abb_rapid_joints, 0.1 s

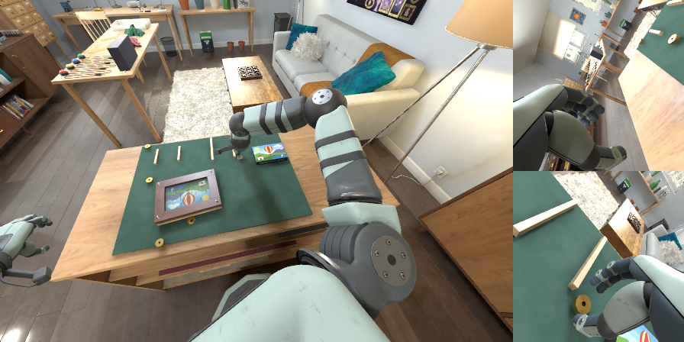R joints 111 35 52 92 58 21 -10, 592 -264 49, 1 0 -100, 90 -43 1, 40, tips 12 13 104, 20 66 106, 5 65 105, -8 34 56. L joints 161 51 -5 125 2 24 -66, 524 328 158, 41 10 -91, -89 27 -37, 47, tips 12 -10 104, 17 -69 105, 3 -69 105, -11 -69 102. Torso joints 674. Base. Head -34 52. Camera 117 -41 600, 51 -34 -79, -56 -83 0
T_ROB_R: MoveAbsJ [110.7,34.7,52.4,91.9,57.6,20.9,-9.8], vmax, fine, tool0;
T_ROB_R: g_MoveTo 39.9;
T_ROB_R: Set_thumb [12.4,13.0,104.4];
T_ROB_R: Set_index [19.8,65.7,105.6];
T_ROB_R: Set_middle [5.4,65.4,105.3];
T_ROB_R: Set_ring [-8.2,33.8,56.0];
T_ROB_L: MoveAbsJ [161.3,51.2,-4.7,124.6,1.5,24.0,-66.4], vmax, fine, tool0;
T_ROB_L: g_MoveTo 46.8;
T_ROB_L: Set_thumb [12.3,-9.6,104.0];
T_ROB_L: Set_index [17.5,-69.3,104.9];
T_ROB_L: Set_middle [3.4,-68.7,105.1];
T_ROB_L: Set_ring [-10.9,-69.4,101.8];
Set_torso [674.4];
Set_base [0.0,0.0,0.0];
Set_head [-33.7,52.2];

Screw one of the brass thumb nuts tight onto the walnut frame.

T_ROB_R: MoveAbsJ [110.5,34.8,52.3,91.7,57.3,20.9,-10.0], vmax, fine, tool0;
T_ROB_R: g_MoveTo 40.2;
T_ROB_R: Set_thumb [12.4,12.9,104.4];
T_ROB_R: Set_index [19.8,65.8,105.6];
T_ROB_R: Set_middle [4.6,65.8,105.4];
T_ROB_R: Set_ring [-8.2,34.6,55.5];
T_ROB_L: g_MoveTo 47.2;
T_ROB_L: Set_thumb [12.4,-8.8,104.7];
T_ROB_L: Set_index [17.5,-69.6,104.9];
T_ROB_L: Set_middle [3.4,-68.9,105.7];
T_ROB_L: Set_ring [-10.9,-69.5,101.8];
